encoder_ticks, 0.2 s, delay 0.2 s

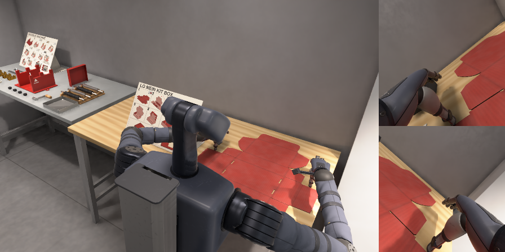R joints 43 44 -39 88 38 -36 20, 710 -267 841, 48 12 -87, 84 21 50, 96, tips 16 -14 122, 21 106 124, 4 106 125, -13 107 122, -28 104 102. L joints 68 45 -79 89 15 -41 70, 722 206 841, 50 -5 -87, -86 9 -50, 96, tips 15 10 124, 21 -106 124, 4 -106 125, -13 -107 122, -28 -104 102. Torso joints 580. Base. Camera -516 -364 1696, 74 46 -50, 54 -84 2
2533,2546,1609,3047,2483,1637,2272,96,16,-14,122,21,106,124,4,106,125,-13,107,122,-28,104,102,2822,2554,1146,3066,2214,1583,2840,96,15,10,124,21,-106,124,4,-106,125,-13,-107,122,-28,-104,102,580,0,0,2048

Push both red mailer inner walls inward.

2481,2575,1635,3123,2448,1622,2316,96,18,-16,121,21,106,124,4,106,125,-13,107,122,-28,104,102,2805,2577,1154,3110,2196,1564,2854,96,16,16,122,21,-106,124,4,-106,125,-13,-107,122,-28,-104,102,580,0,0,2048
